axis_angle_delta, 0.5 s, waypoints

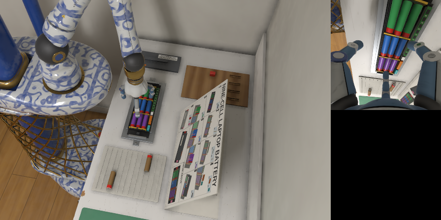R 347 2 68, 1 -2 -100, 95 -30 1, 108, tips 0 -64 147, 53 31 147, -52 30 147. Base. Camera 566 -728 1213, -8 53 -85, 99 17 2

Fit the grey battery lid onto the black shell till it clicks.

position: 0.5 7.9 0.0; rotation: 0.02 -0.01 -1.00 21.3; gripper: 7.2; thumb: 0.0 1.4 -0.1; index: -1.8 -1.1 -0.5; middle: 1.9 -1.1 -0.7
base: 0.0 0.0 0.0
